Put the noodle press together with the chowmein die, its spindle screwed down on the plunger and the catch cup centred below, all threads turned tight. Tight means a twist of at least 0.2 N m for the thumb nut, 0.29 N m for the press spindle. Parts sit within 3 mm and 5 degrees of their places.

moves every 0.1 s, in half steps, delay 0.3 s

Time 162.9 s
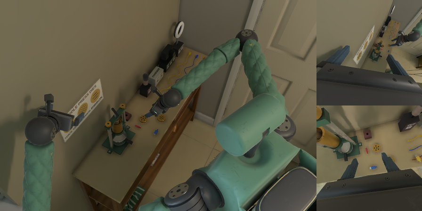C553 R500824483453584526549500587070e624751542 L422729413511560579597511478110e410795293

R503498500
hold
hold
hold
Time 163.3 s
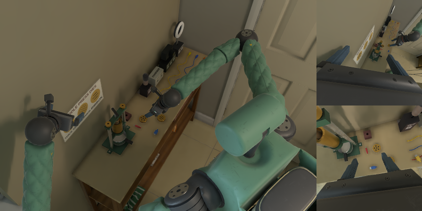C553 R500824483453584526549500587070e624751542 L422729413511560579597511478110e410795293

hold
hold
hold
hold
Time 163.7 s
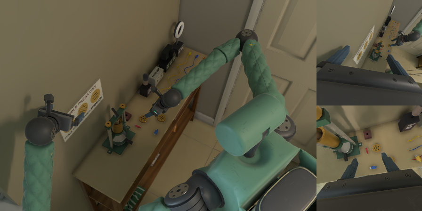C553 R500824483453584526549500587070e624751542 L422729413511560579597511478110e410795293

done
